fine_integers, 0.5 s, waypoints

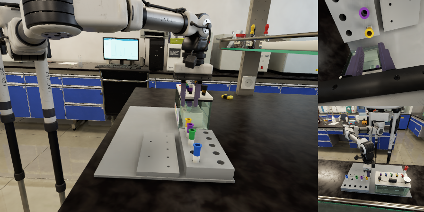R 757 107 133, -1 1 -100, -95 -30 1, 30. Base. Camera 845 -494 302, -29 91 -30, 95 31 4
75737,10651,13253,-25289,18614,172,2972,0,0,0

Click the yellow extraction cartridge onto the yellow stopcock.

76181,8860,10218,-25301,18613,146,2972,7,0,-1
